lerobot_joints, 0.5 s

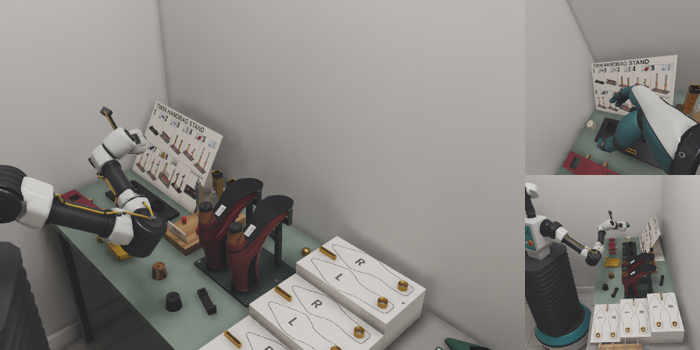R joints 6 56 117 26 -55 103, 550 -413 289, 66 46 -60, 57 -82 -1, 76, tips 15 2 124, 24 92 126, 6 93 125, -10 40 66, -21 39 60. Torso joints 322. Base. Camera -993 -519 1076, 83 -20 -52, -23 -97 0
{"j1.pos": 6.2, "j2.pos": 56.0, "j3.pos": 116.7, "j4.pos": 26.3, "j5.pos": -55.5, "j6.pos": 103.2, "grip.pos": 79, "thumb_x.pos": 14.9, "thumb_y.pos": 1.5, "thumb_z.pos": 124.0, "index_x.pos": 23.5, "index_y.pos": 92.2, "index_z.pos": 125.7, "middle_x.pos": 6.0, "middle_y.pos": 92.5, "middle_z.pos": 125.4, "ring_x.pos": -9.9, "ring_y.pos": 40.1, "ring_z.pos": 66.0, "little_x.pos": -20.9, "little_y.pos": 39.2, "little_z.pos": 59.8, "t1.pos": 321.5, "forward.pos": 0.0, "left.pos": 0.0, "turn_left.pos": 0.0}

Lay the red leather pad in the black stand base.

{"j1.pos": 5.3, "j2.pos": 57.9, "j3.pos": 117.3, "j4.pos": 26.1, "j5.pos": -54.1, "j6.pos": 105.3, "grip.pos": 79, "thumb_x.pos": 15.0, "thumb_y.pos": 1.5, "thumb_z.pos": 124.0, "index_x.pos": 23.7, "index_y.pos": 92.6, "index_z.pos": 125.9, "middle_x.pos": 6.0, "middle_y.pos": 92.7, "middle_z.pos": 125.4, "ring_x.pos": -9.9, "ring_y.pos": 40.1, "ring_z.pos": 65.7, "little_x.pos": -21.4, "little_y.pos": 39.3, "little_z.pos": 60.3, "t1.pos": 302.4, "forward.pos": 0.0, "left.pos": 0.0, "turn_left.pos": 0.0}
